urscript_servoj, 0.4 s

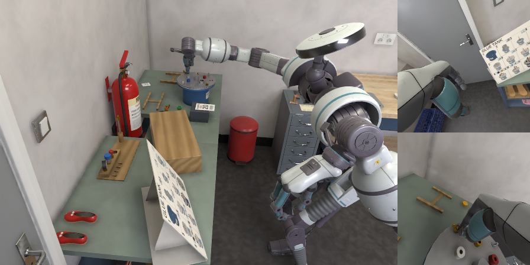R joints 72 75 -32 87 36 -110 100, 623 -804 180, 1 -9 -100, -29 -95 8, 0, tips 22 49 153, 25 68 155, 9 55 80. L joints 6 68 73 127 79 -108 26, 417 594 383, 0 0 -100, -97 -26 0, 40, tips 21 -27 153, 30 -88 155, 6 -88 154. Torso joints 401. Base. Camera 721 1152 1006, -8 -83 -56, -100 7 3
servoj([1.2579, 1.3103, -0.5545, 1.5151, 0.6285, -1.9282, 1.7512]) # right
rq_move(255) # right
set_thumb([0.022, 0.049, 0.153]) # right
set_index([0.025, 0.068, 0.155]) # right
set_middle([0.009, 0.055, 0.080]) # right
servoj([0.1071, 1.1888, 1.2762, 2.2121, 1.3783, -1.8803, 0.4455]) # left
rq_move(169) # left
set_thumb([0.021, -0.027, 0.153]) # left
set_index([0.030, -0.088, 0.155]) # left
set_middle([0.006, -0.088, 0.154]) # left
set_torso([0.401])
set_base([0.000, 0.000, 0.0000])

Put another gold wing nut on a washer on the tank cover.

servoj([1.2294, 1.3508, -0.5377, 1.5281, 0.6912, -1.8489, 1.6612]) # right
set_thumb([0.022, 0.053, 0.152]) # right
set_index([0.025, 0.064, 0.154]) # right
set_middle([0.009, 0.055, 0.079]) # right
servoj([0.1078, 1.1883, 1.2780, 2.2135, 1.3793, -1.8821, 0.4459]) # left
rq_move(168) # left
set_base([0.000, 0.000, -0.0001])
